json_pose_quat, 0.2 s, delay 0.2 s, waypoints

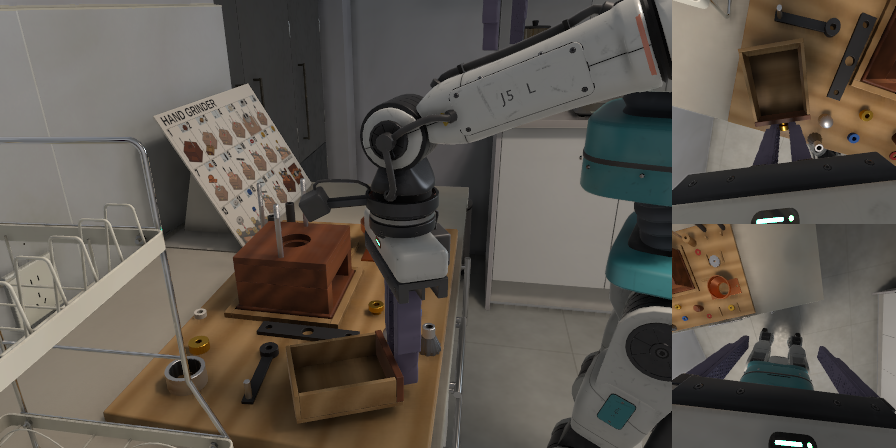R 305 7 347, 0 0 -100, 0 -100 0, 128. L 196 582 50, 0 0 -100, 72 -69 0, 16. Base. Camera -36 998 415, 56 -74 -38, -81 -58 -5
{"right": {"position": [0.305, 0.007, 0.347], "rotation": [0.000, 1.000, 0.000, 0.000], "gripper": 0.128}, "left": {"position": [0.196, 0.582, 0.050], "rotation": [0.001, 0.919, 0.394, 0.000], "gripper": 0.016}, "base": [0.000, 0.000, 0.000]}

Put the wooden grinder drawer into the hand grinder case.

{"left": {"position": [0.193, 0.558, 0.069], "rotation": [0.001, 0.933, 0.360, 0.000], "gripper": 0.000}}
